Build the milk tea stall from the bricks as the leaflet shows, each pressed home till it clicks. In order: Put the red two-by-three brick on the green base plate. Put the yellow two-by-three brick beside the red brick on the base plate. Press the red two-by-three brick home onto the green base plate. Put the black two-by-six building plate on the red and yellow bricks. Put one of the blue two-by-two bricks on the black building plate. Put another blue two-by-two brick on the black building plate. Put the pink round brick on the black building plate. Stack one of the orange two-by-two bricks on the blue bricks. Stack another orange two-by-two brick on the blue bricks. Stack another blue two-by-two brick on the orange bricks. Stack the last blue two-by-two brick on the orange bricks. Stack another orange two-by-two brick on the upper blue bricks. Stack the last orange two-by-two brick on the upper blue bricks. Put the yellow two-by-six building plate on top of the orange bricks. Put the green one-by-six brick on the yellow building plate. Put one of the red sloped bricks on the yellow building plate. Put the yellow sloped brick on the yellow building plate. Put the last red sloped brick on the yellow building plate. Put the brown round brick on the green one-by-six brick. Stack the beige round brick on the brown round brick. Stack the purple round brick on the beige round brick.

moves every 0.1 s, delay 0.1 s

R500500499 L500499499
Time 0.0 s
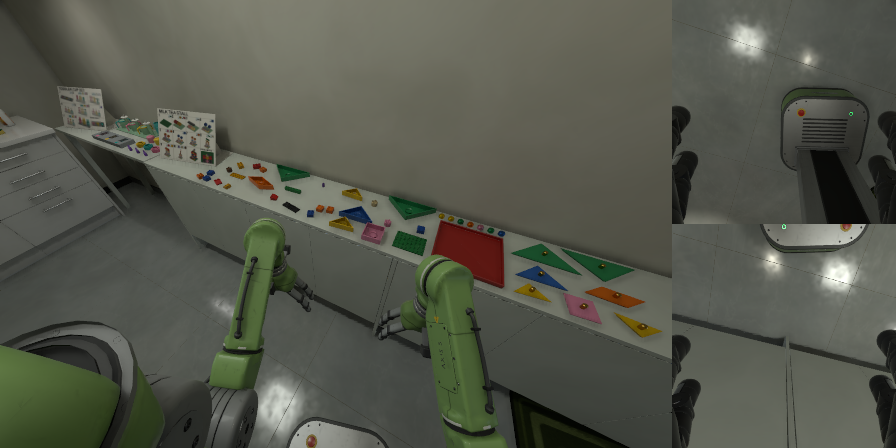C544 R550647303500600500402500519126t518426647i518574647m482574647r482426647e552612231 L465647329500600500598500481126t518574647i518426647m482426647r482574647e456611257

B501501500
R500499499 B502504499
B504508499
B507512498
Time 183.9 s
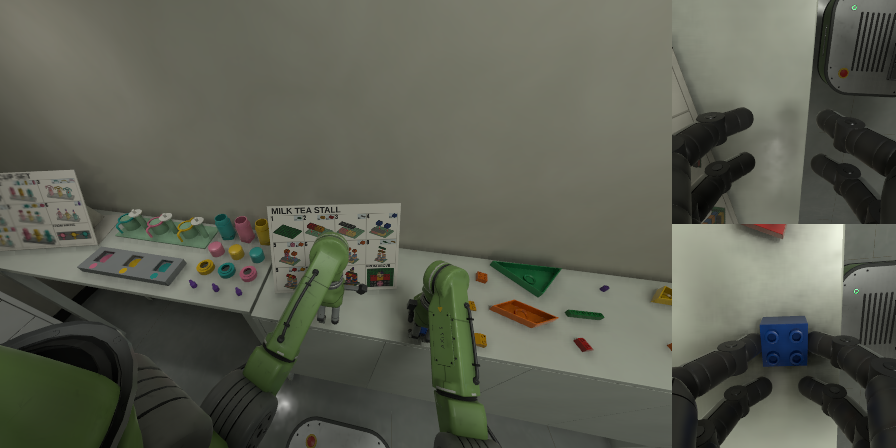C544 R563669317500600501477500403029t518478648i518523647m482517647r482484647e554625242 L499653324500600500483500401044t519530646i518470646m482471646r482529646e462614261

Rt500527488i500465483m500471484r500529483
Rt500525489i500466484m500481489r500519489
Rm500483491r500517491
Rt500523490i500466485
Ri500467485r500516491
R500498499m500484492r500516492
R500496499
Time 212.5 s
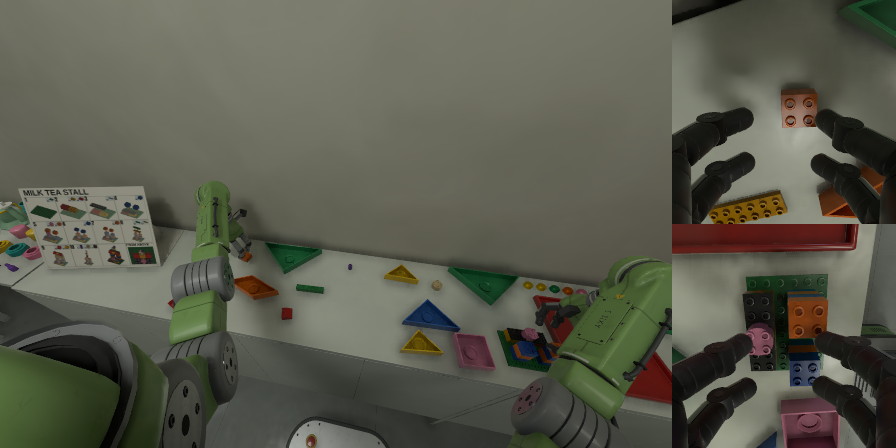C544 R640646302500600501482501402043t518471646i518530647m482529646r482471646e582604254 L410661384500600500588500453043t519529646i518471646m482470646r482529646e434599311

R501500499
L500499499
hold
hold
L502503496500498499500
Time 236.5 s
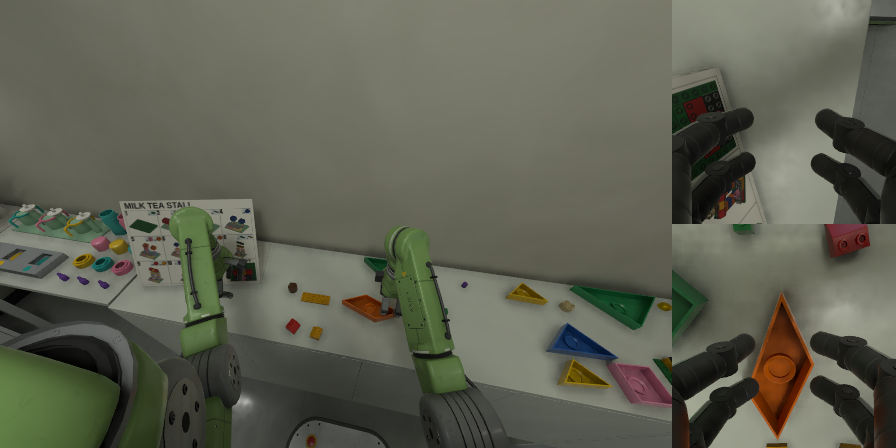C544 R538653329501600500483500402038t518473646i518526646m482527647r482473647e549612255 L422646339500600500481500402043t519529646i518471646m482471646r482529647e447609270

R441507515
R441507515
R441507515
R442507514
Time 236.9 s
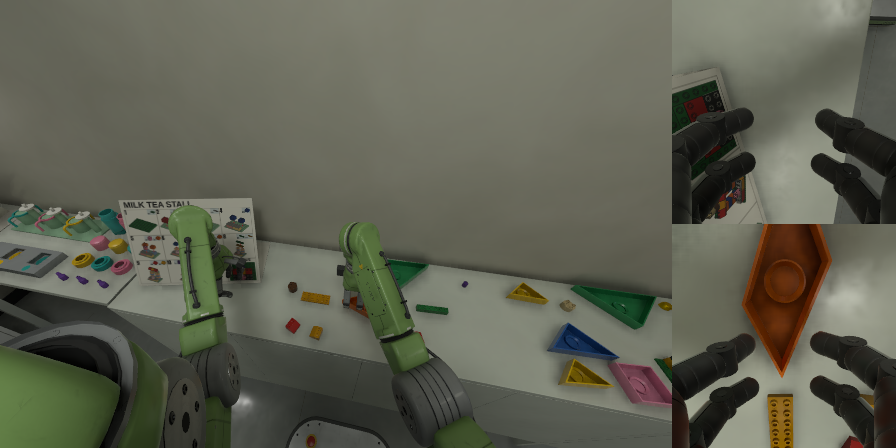C544 R513656336501600500482500402038t518473646i518526646m482527647r482473647e540612265 L422645339500600500481500402043t519529646i518471646m482471646r482529647e447608270

R447506513
R454505511
R464503508
R473502506
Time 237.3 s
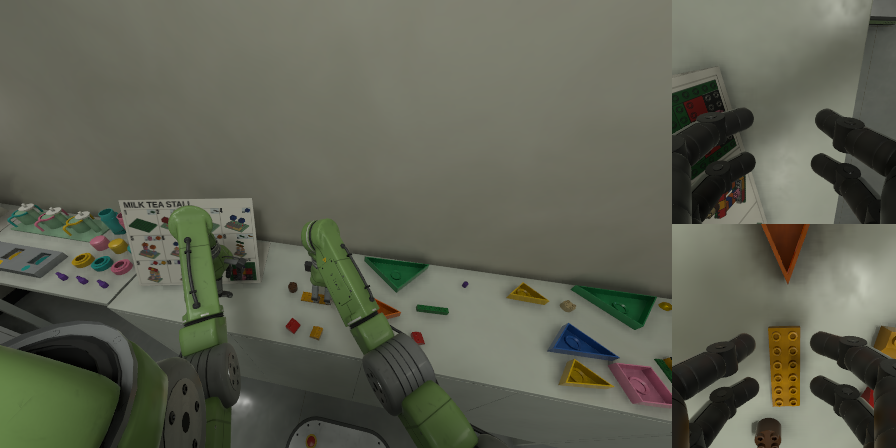C544 R492659341501600499483500402038t518473646i518526646m482527647r482473647e529611274 L422645339500600500481500402043t519529646i518471646m482471646r482529647e448608270

R482501504
R489500503
hold
R499499500
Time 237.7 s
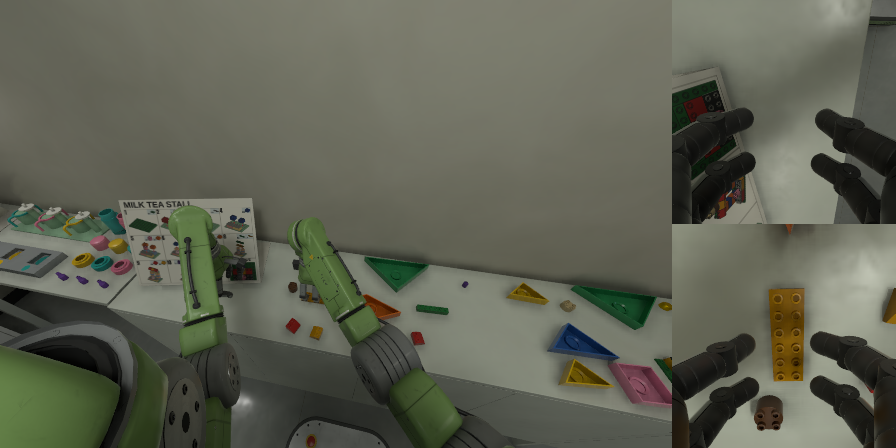C544 R485659343500600500482500402038t518473646i518526646m482527647r482473647e524610277 L422645339500600500481500402043t519529646i518471646m482471646r482529647e448608270

hold
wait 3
R502499499
hold
R502499498
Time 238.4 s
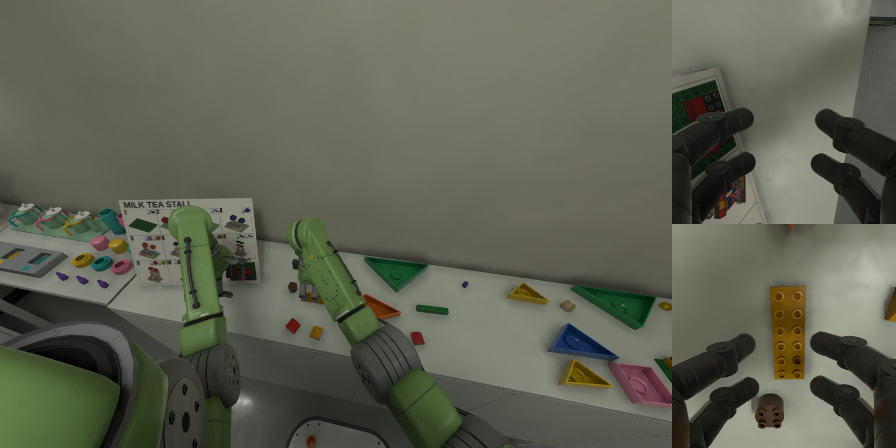C544 R485659343500600500482500402038t518473646i518526646m482527647r482473647e524610277 L422645339500600500481500402043t519529646i518471646m482471646r482529647e448608270

hold
hold
hold
R502505497
R503513495
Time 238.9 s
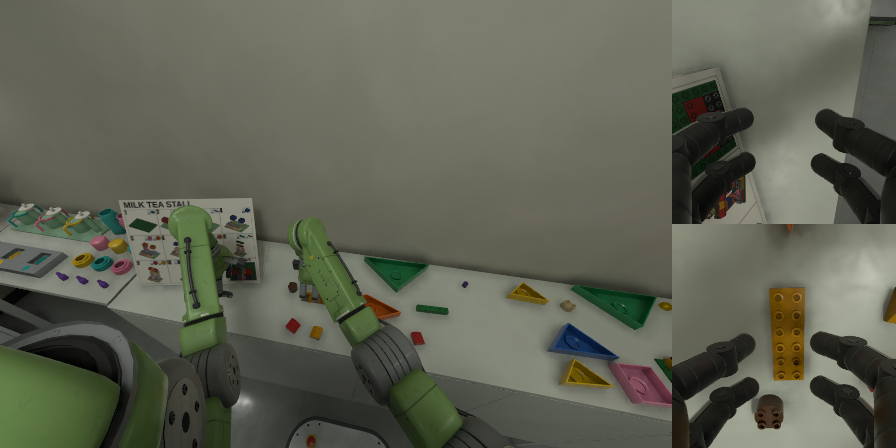C544 R485659343500600500482500402038t518473646i518526646m482527647r482473647e524610277 L422645339500600500481500402043t519529646i518471646m482471646r482529647e448608270

R502518496
R501518497
R501516499
R501513499
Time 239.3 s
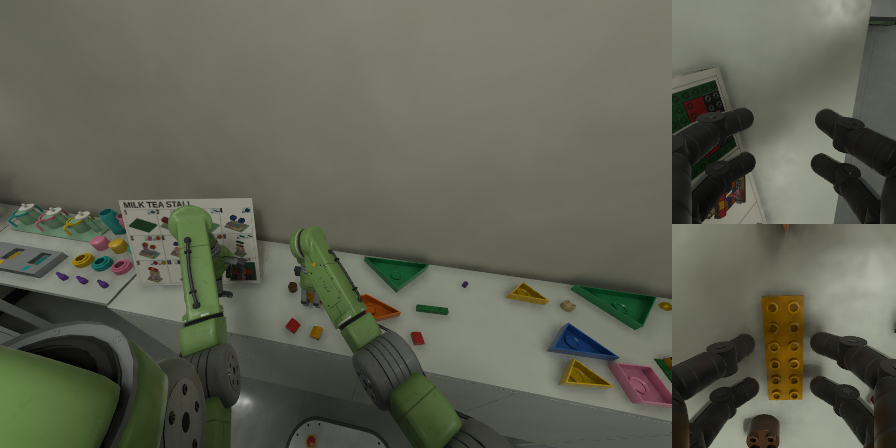C544 R485667342500600500482500402038t518473646i518526646m482527647r482473647e525614276 L422645339500600500481500402043t519529646i518471646m482471646r482529647e447608270

R501509499
R501504499
R501502499500500500500
hold
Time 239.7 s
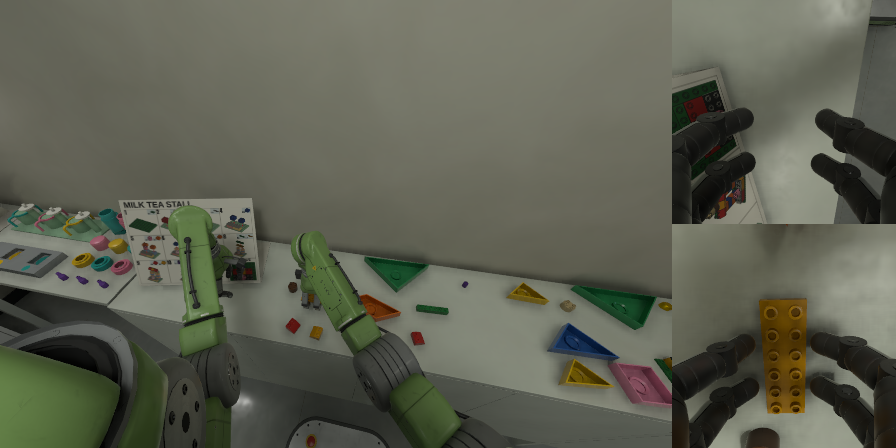C544 R485670342500600500482500402038t518473646i518526646m482527647r482473647e525615276 L422645339500600500481500402043t519529646i518471646m482471646r482529647e447608270

hold
Rr500501500
R501500499t500502500i500498500m500497500r500503500
R501497498t500504500i500496500m500495500r500505500
R501493498
R501493499t500504500i500496500m500495500r500505500
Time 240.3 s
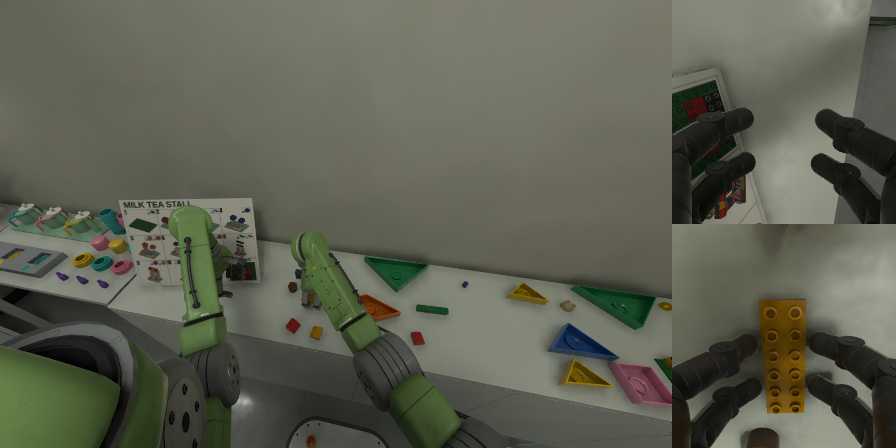C544 R485670342500600500482500402033t518475646i518524646m482524647r482476647e525615276 L422645339500600500481500402043t519529646i518471646m482471646r482529647e447608270

Rt500504500i500496500m500495500r500505500
Rt500504500i500496500m500495500r500505500
Rt500504500i500496500m500495500r500505500
Rt500504500i500496500m500495500r500505500
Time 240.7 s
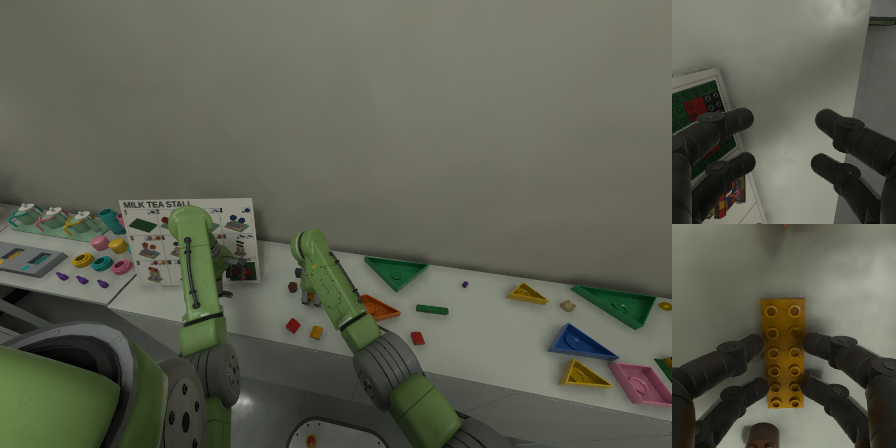C544 R485668342500600500482500402024t518480646i518520646m482519647r482481647e525615276 L422645339500600500481500402043t519529646i518471646m482471646r482529647e447608270

Rt500504500i500496500m500495500r500505500
Rt500504500i500496500m500495500r500505500
Rt500504500i500496500m500495500r500505500
Rt500504501i500496501m500495500r500505500
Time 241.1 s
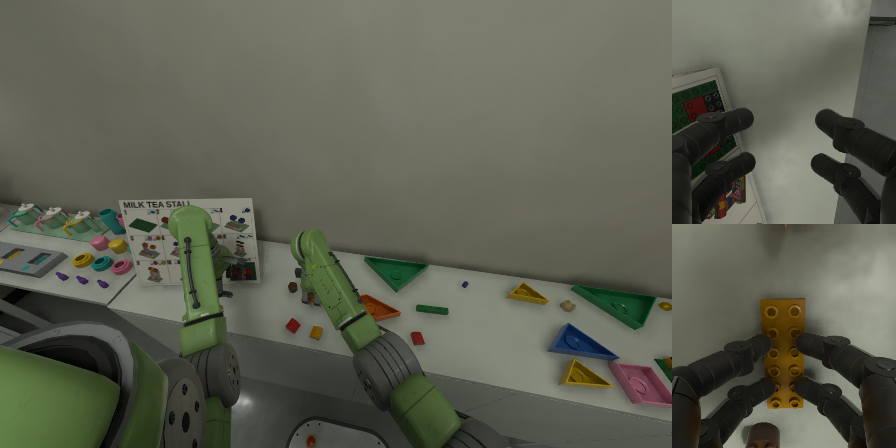C544 R485668342500600500482500402015t518485646i518516646m482514647r482486647e525614276 L422645339500600500481500402043t519529646i518471646m482471646r482529647e448608270

Rt500504500i500496500m500494499r500506499
Rt500505500i500495500m500498499r500502499
Rt500506500i500494500
Ri500498500
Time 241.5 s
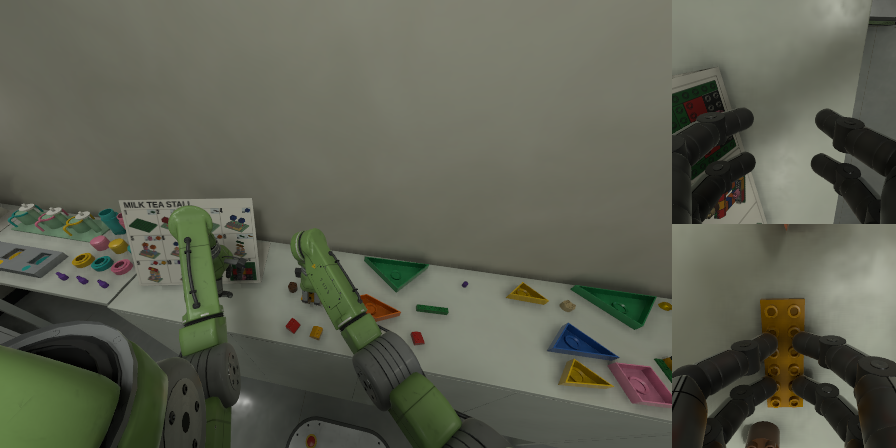C544 R485668342500600500482500402009t518489647i518514647m482514648r482486648e525614276 L422645339500600500481500402043t519529646i518471646m482471646r482529647e447608270

Rt500506497i500490496m500489496r500511496
Rt500516491i500475487m500474488r500526488
R500501498t500525484i500462476m500461476r500538477
R500499498t500527483i500460473m500459473r500541473
R501495499
R501489499t500525485i500463476m500462476r500538476
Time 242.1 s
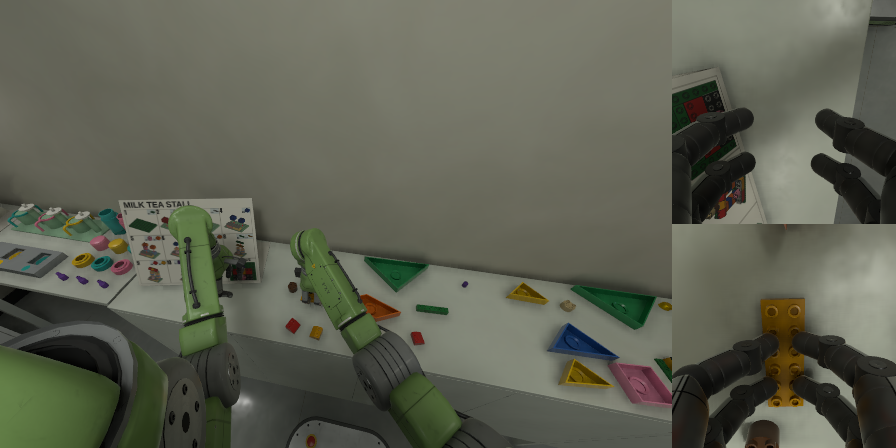C544 R485668342500600500482500402009t518489647i518514648m482514647r482487647e525614276 L422645339500600500481500402043t519529646i518471646m482471646r482529647e447608270

R501483499t500520489i500470483m500468483r500531483
R501478498
R501476499
R500480499
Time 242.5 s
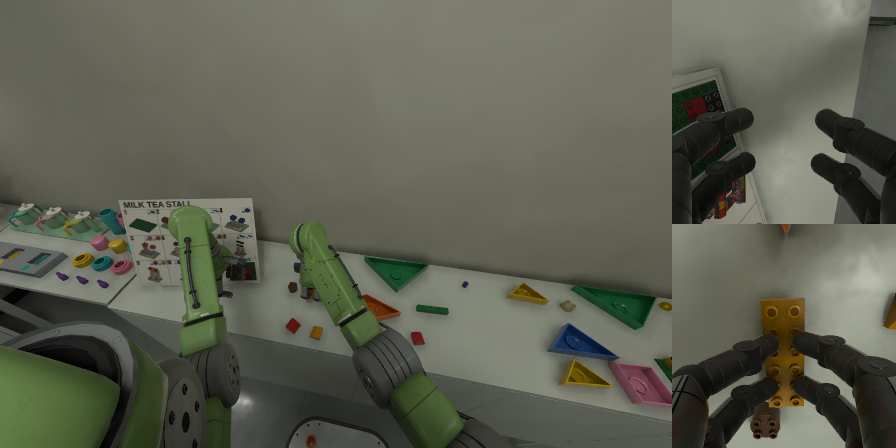C544 R485660342500600500482500402009t518489647i518514648m482514648r482488647e525612276 L422645339500600500481500402043t519529646i518471646m482471646r482529647e448608270

R500486499
R501492499
hold
hold
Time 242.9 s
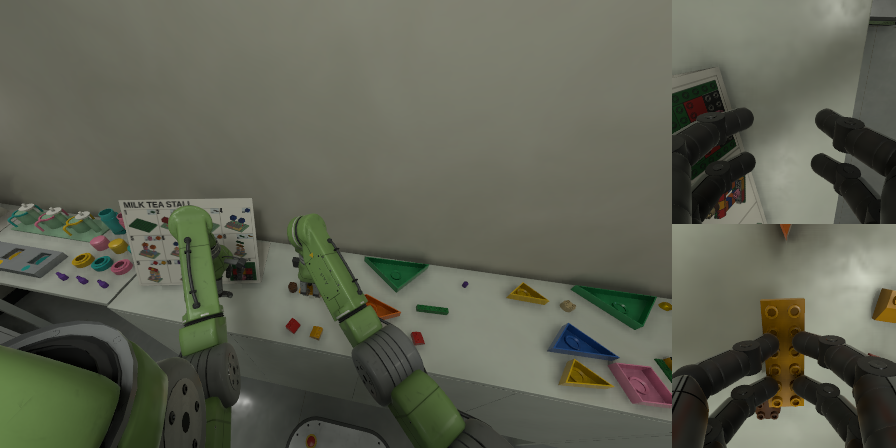C544 R485655342500600500482500402009t518489647i518514648m482514648r482488647e524609277 L422645339500600500481500402043t519529646i518471646m482471646r482529647e448608270

hold
B500498500
B500491500
B500481500
B500470500
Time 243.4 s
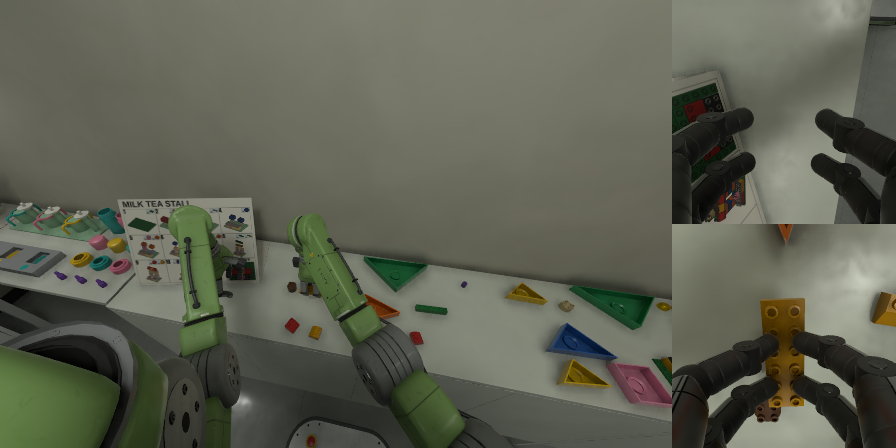C544 R486655342501600500482500402009t518489647i518514648m482514648r482488647e525609277 L423646339501600500481500402043t519529646i518471646m482471646r482529647e448608270

B499460500
B499452500
B500445500
B500439500
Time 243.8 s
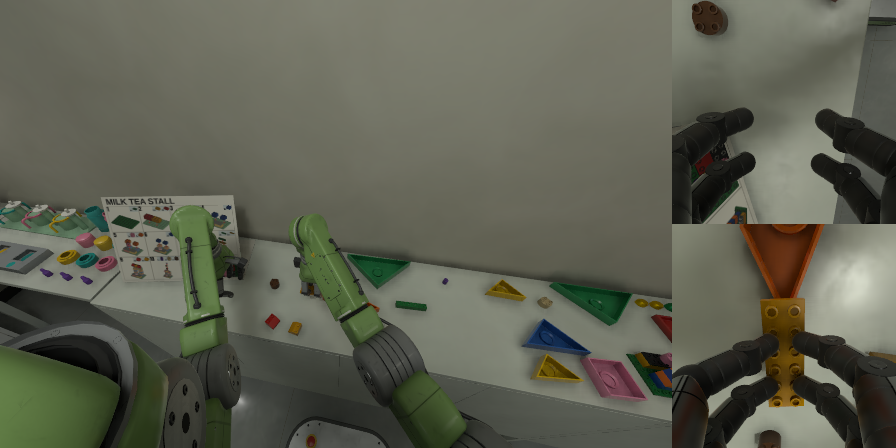C544 R486655342500600500482500402009t518489647i518514648m482514648r482488647e522609277 L423645339500600500481500402043t519529646i518471646m482471646r482529647e445608270

B499435500
B499432499
B499430499
B499430500
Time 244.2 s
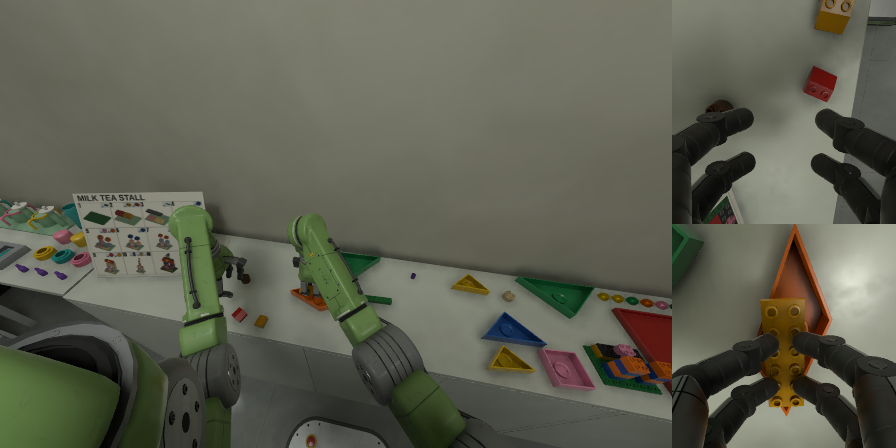C544 R486655342500600500482500402009t518489647i518514648m482514648r482488647e521609277 L423645339500600500481500402043t519529646i518471646m482471646r482529647e444608270

R501499498 B499432500
B500435500
B500440500
B500447500
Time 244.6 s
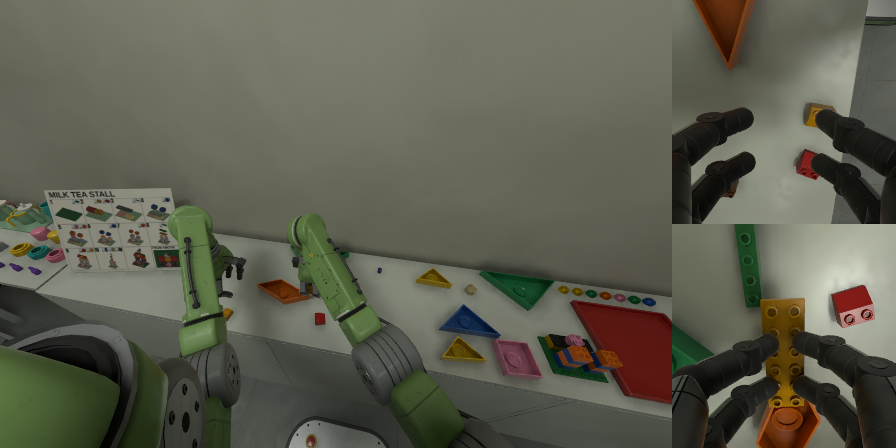C544 R485655342500600500482500402009t518489647i518514648m482514648r482488647e520609278 L422645339500600500481500402043t519529646i518471646m482471646r482529647e443608271

B499454499
B499462500
B500471500
B500482500
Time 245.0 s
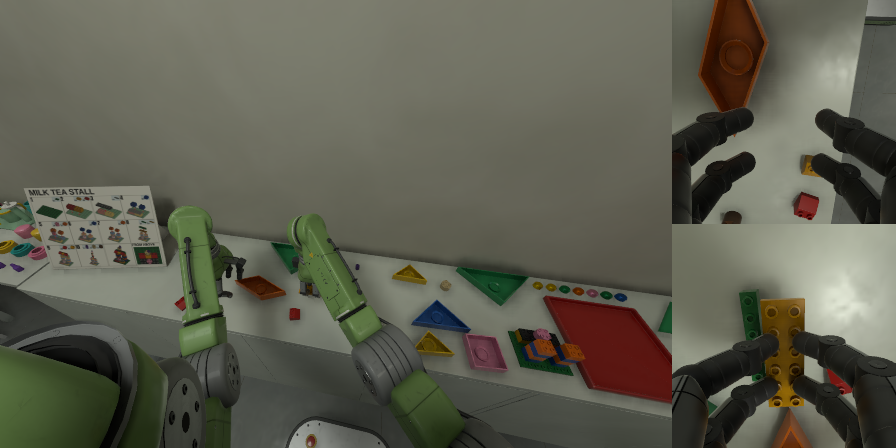C544 R485655342500600500482500402009t518489647i518514648m482514648r482488647e521609277 L422645339500600500481500402043t519529646i518471646m482471646r482529647e445608270

B500492500
hold
hold
hold
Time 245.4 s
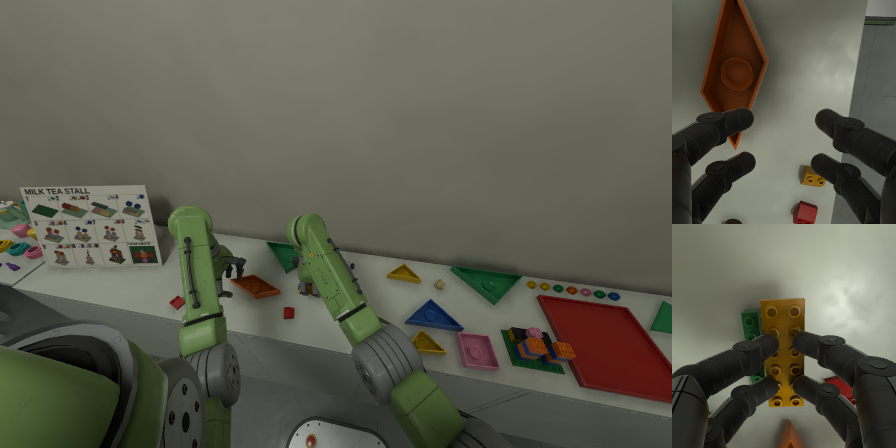C544 R485655342500600500482500402009t518489647i518514648m482514648r482488647e524609277 L422645339500600500481500402043t519529646i518471646m482471646r482529647e447608270

hold
hold
hold
hold
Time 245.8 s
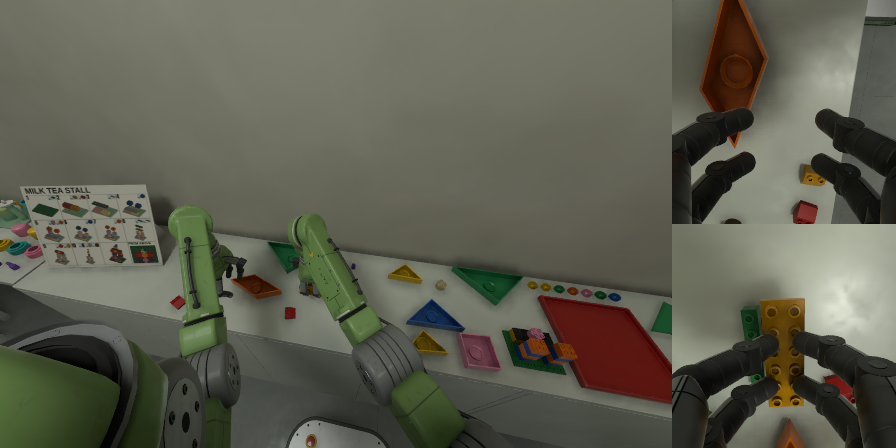C544 R485655342500600500482500402009t518489647i518514648m482514648r482488647e524609277 L423645339500600500481500402043t519529646i518471646m482471646r482529647e447608270

hold
hold
B499496500
B498491500
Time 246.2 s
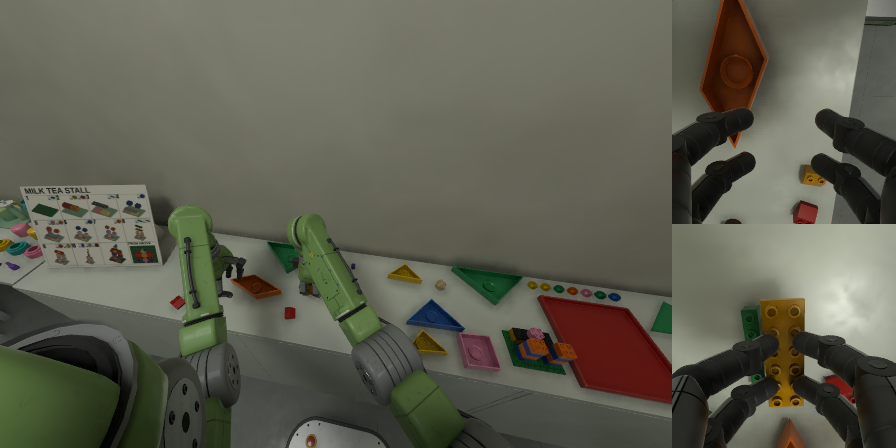C544 R485655342500600500482500402009t518489647i518514648m482514648r482488647e524609277 L422645339500600500481500402043t519529646i518471646m482471646r482529647e448608270

B498490500
hold
hold
hold
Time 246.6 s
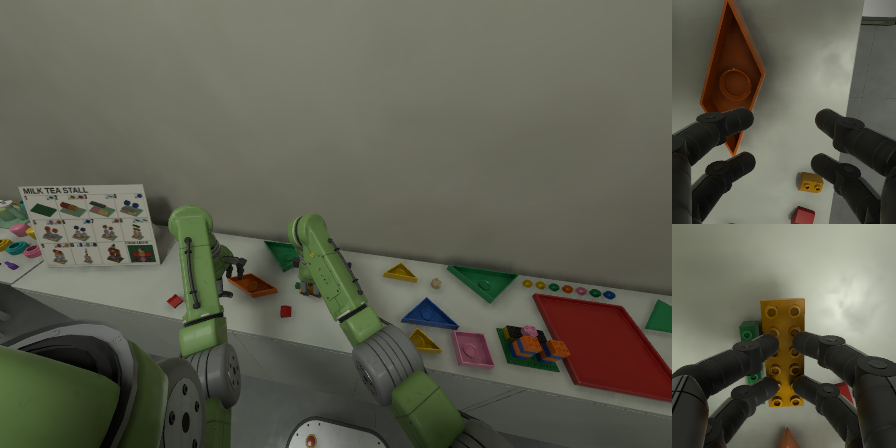C544 R485655342500600500482500402009t518489647i518514648m482514648r482488647e523609277 L422645339500600501481501402043t519529646i518471646m482471646r482529647e446608271

hold
hold
hold
hold
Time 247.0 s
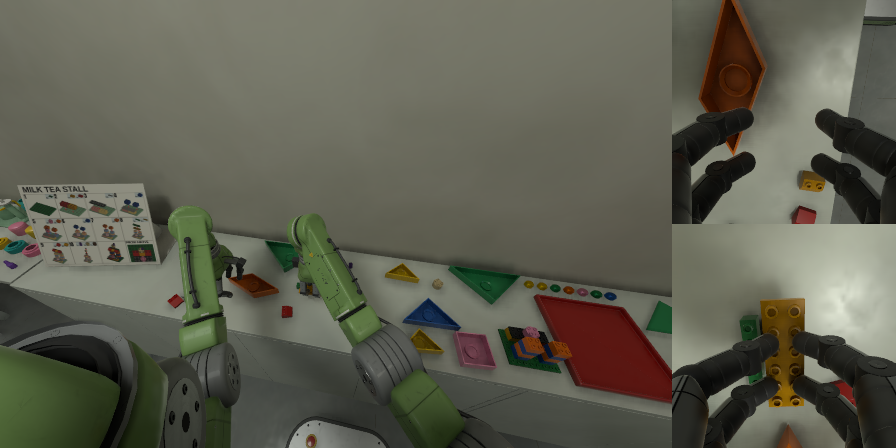C544 R485655342500600500482500402009t518489647i518514648m482514648r482488647e525609277 L423645339501600500481500402043t519529646i518471646m482471646r482529647e448608270

hold
hold
hold
hold
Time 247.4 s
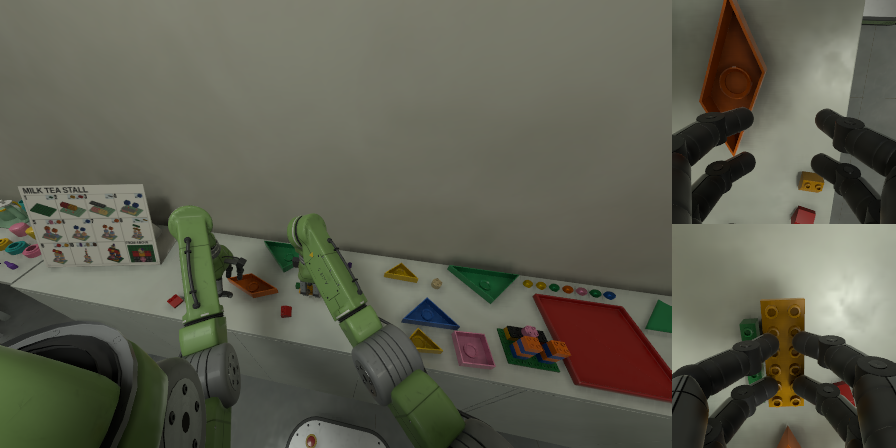C544 R485655342500600500482500402009t518489647i518514648m482514648r482488647e524609277 L422645339500600500481500402043t519529646i518471646m482471646r482529647e447608270

R501496499e500497501 L501496499e500497501
R502489498e500490501 L502489498e500490501
R502481498e500482501 L502481498e500482501
R501475499e499477501 L501475498e500477501
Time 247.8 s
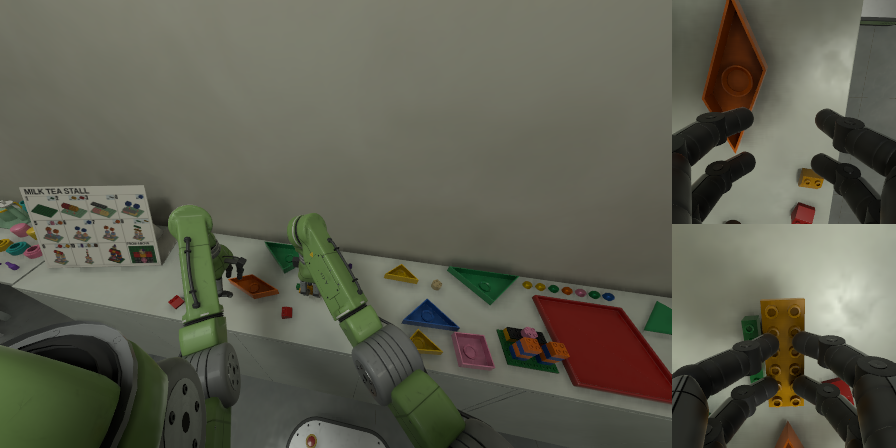C544 R485655342500600500482500402009t518489647i518514648m482514648r482488647e524610277 L423645339500600500481500402043t519529646i518471646m482471646r482529647e448609270

R501471499e499474502 L500471499e499473502
R500472499e499474501 L500472499e499474502
R501476499e500476501 L501475499e500476501
R501477499e500477501 L501477499e500477501
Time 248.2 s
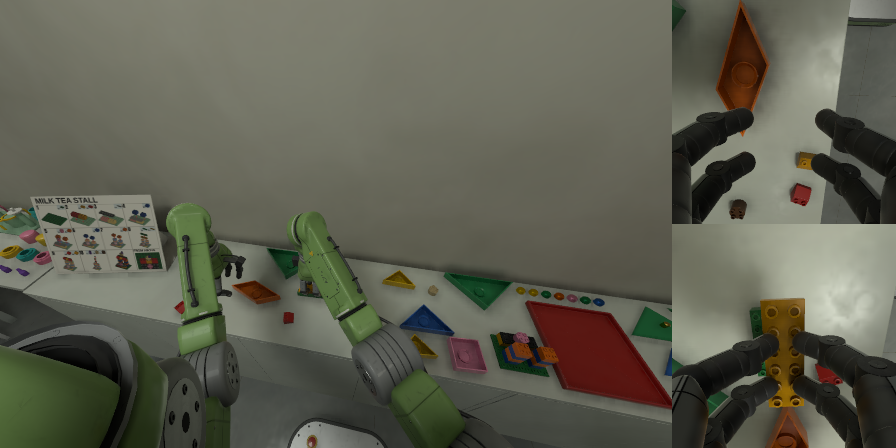C544 R485654342500600500482500402009t518489647i518514648m482514648r482488647e524609277 L422644339500600500481500402043t519529646i518471646m482471646r482529647e447608270

R501476499e500476501 L501476499e500477501
R501477499e500477501 L501476498e500478501
R501482498e500480500 L501481498e500482501
R501489498e500487500 L501489499e500488500
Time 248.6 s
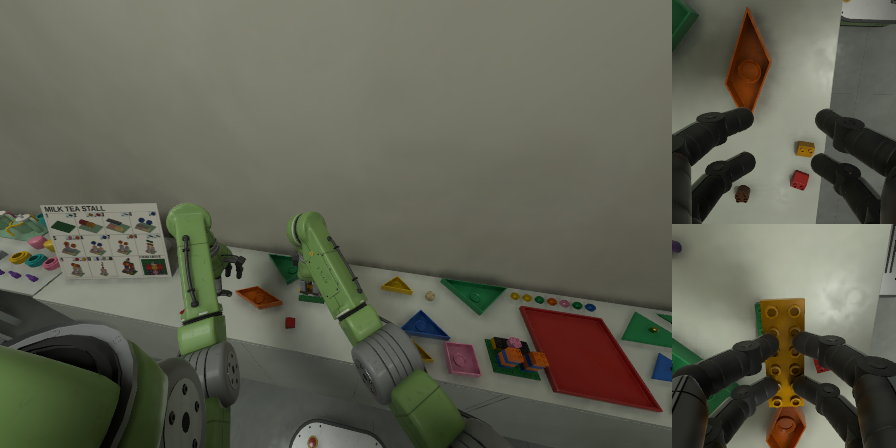C544 R485654342500600500482500402009t518489647i518514648m482514648r482488647e524609277 L422644339500600500481500402043t519529646i518471646m482471646r482529647e448608270

L501496499e500495500
Le500499500
hold
hold
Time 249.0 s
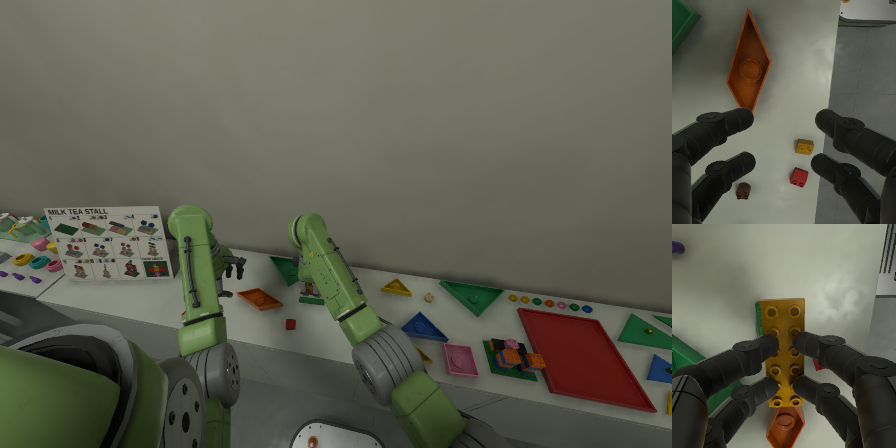C544 R485655342500600500482500402009t518489647i518514648m482514648r482488647e524608277 L423645339500600500481500402043t519529646i518471646m482471646r482529647e448607270

hold
R510499496
R521500493
R534502489
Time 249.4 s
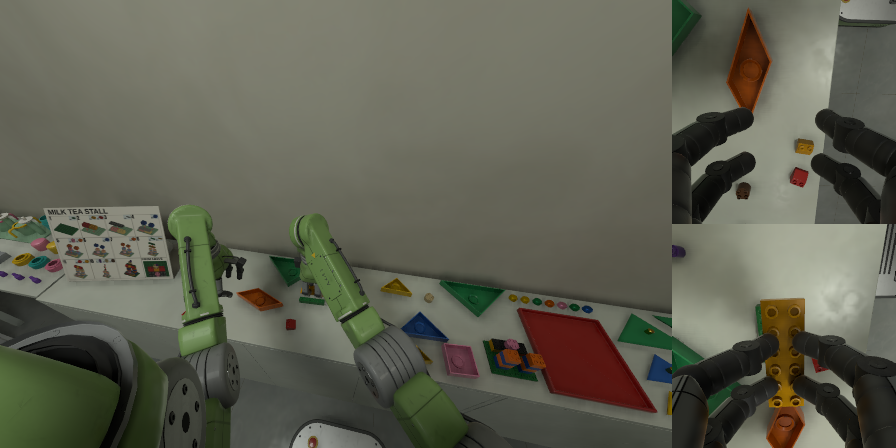C544 R488655341500600500482500402009t518489647i518514648m482514648r482488647e525609276 L423645339500600500481500402043t519529646i518471646m482471646r482529647e448607270

R544503486t501521489i500468482m500466481r500532482
R552504484t501524486i500464478m500463477r500535478
R556504483t501526484i500461475m500460474r500538475
R558504483t500527483i500460473m500458472r500540473
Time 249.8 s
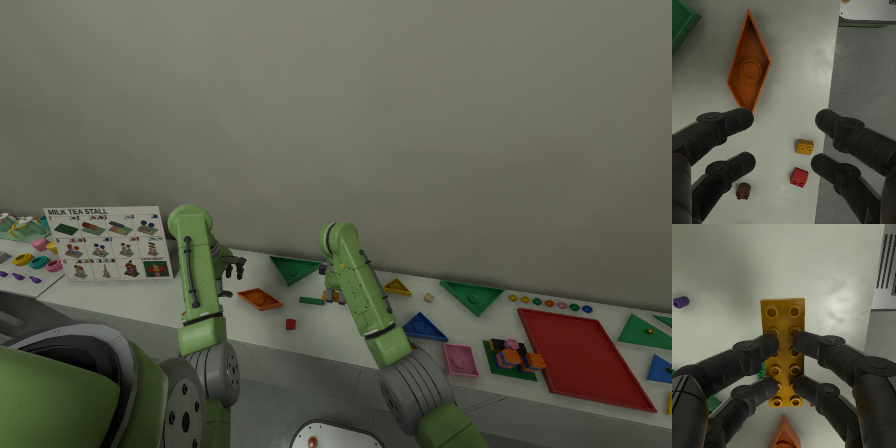C544 R506656336499600501482501402009t518489647i518514648m482514648r482487647e535613268 L423645339500600500481500402043t519529646i518471646m482471646r482529647e448607270

R558504483
R558505483
R559505483
R559504483
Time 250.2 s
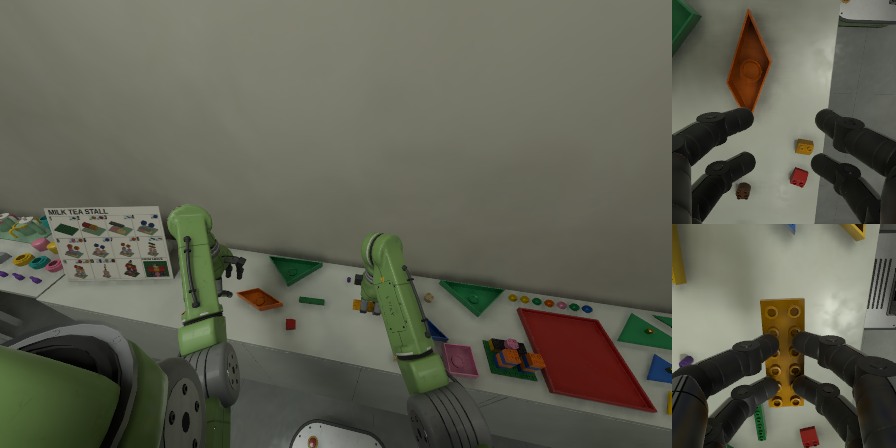C544 R530658329499600501482501402009t518489646i518514648m482514648r482488647e546616257 L422645339500600500481500402043t519529646i518471646m482471646r482529647e447607270

R559504482
R559505482
R559505483
R558504483
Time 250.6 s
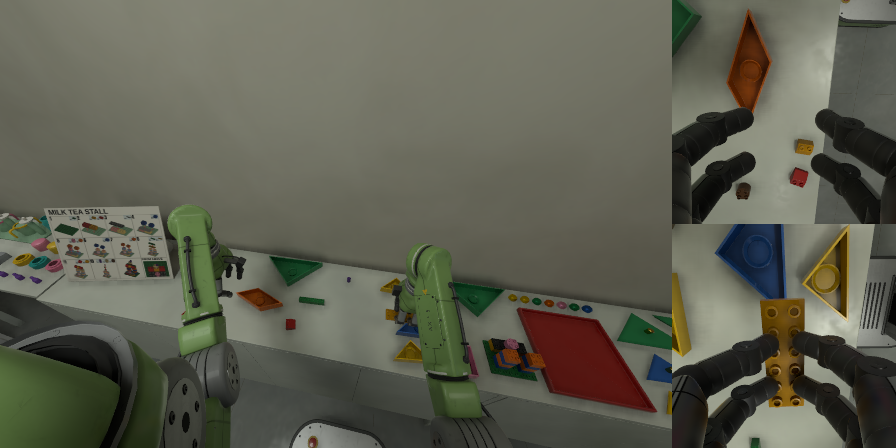C544 R555660322499600501482500402009t518489646i518514648m482514648r482488647e552617248 L422645339500600500481500402043t519529646i518471646m482471646r482529647e447607270

R558504483
R559505482
R558505482
R558504483
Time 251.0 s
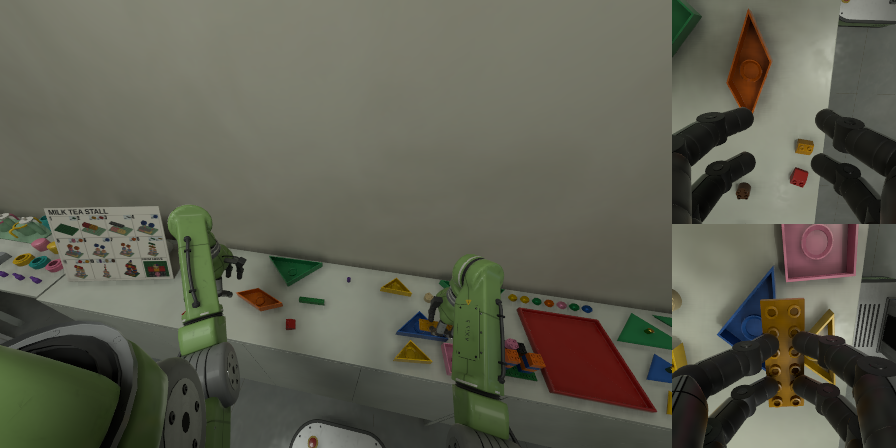C544 R579662314499600500482500402009t518489646i518514648m482514648r482488647e556617243 L422645339500600500481500402043t519529646i518471646m482471646r482529647e447607270

R559504483
R559504483
R559504482
R559504482
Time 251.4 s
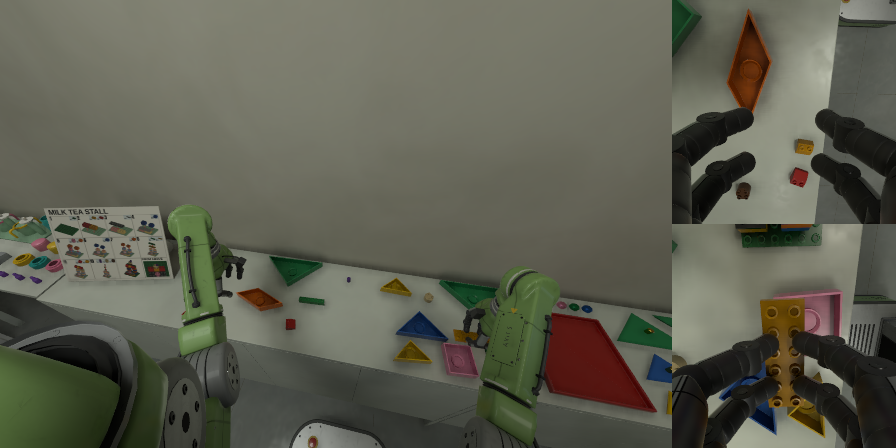C544 R603664307499600500482500402009t518489646i518514648m482514648r482488647e561616244 L422645339500600500481500402043t519529646i518471646m482471646r482529647e447607270

R557504483
R553504484500500499500e524493509
R546503486
R537502489
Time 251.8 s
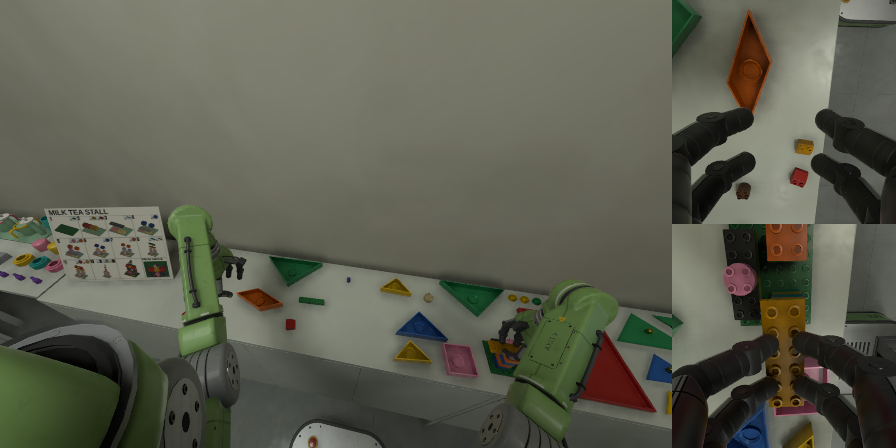C544 R626667301499600500482500402009t518489646i518514648m482514648r482488647e570615248 L422645339500600500481501402043t519529646i518471646m482471646r482529647e447608270

R528502491
R518500494
R511500496t501525486i500463477m500461476r500537477
R505499498t501520490i500469483m500468482r500530483
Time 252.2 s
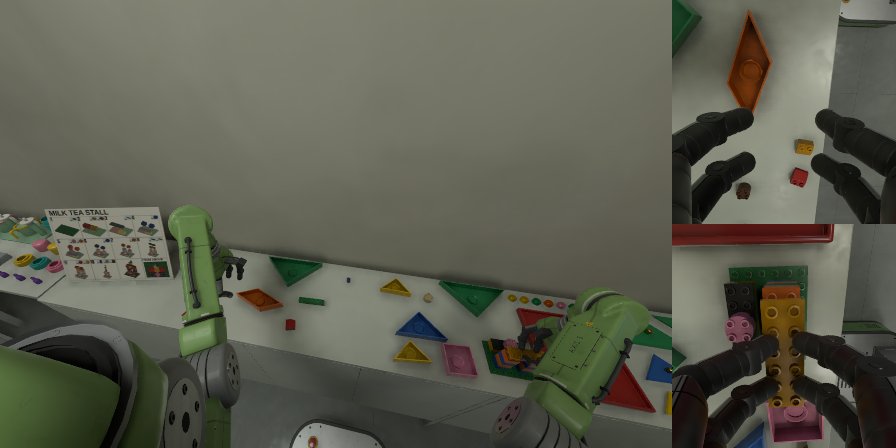C544 R637667298499600500482500402009t518489646i518514648m482514648r482488647e577614250 L422645339500600500481500402043t519529646i518471646m482471646r482529647e447608270

hold
R500499499
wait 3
R499499499
R498499499
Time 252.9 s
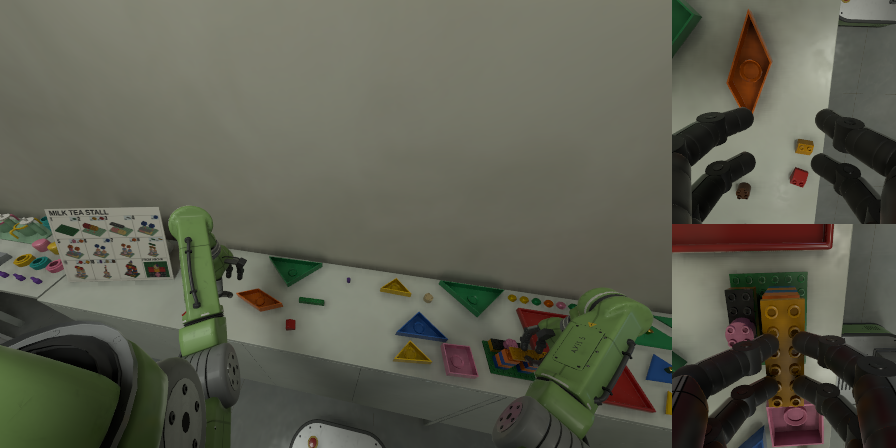C544 R638668297500600500482500402009t518489647i518514648m482514648r482488647e578614250 L422645339500600500481500402043t519529646i518471646m482471646r482529647e447608270

hold
hold
hold
R500504500500501500500
R500507501
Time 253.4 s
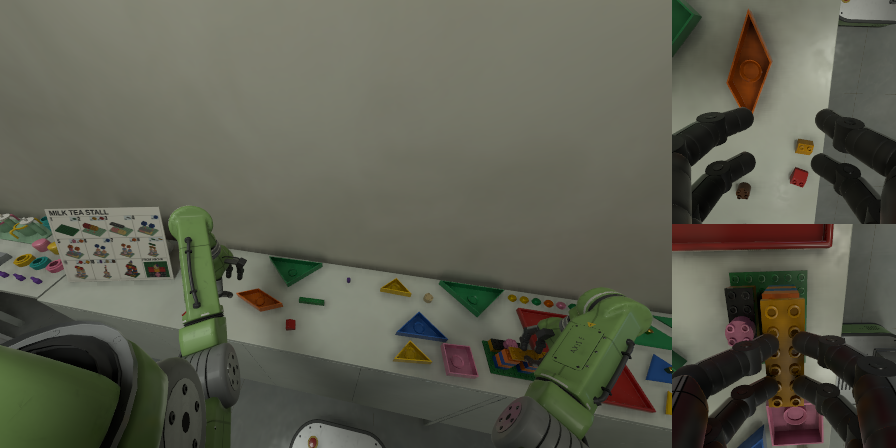C544 R637667297500600500482500402009t518489647i518514648m482514648r482488647e577614250 L422645339500600500481500402043t519529646i518471646m482471646r482529647e447608270

R500508501
R500507500
R500506499
R500503499
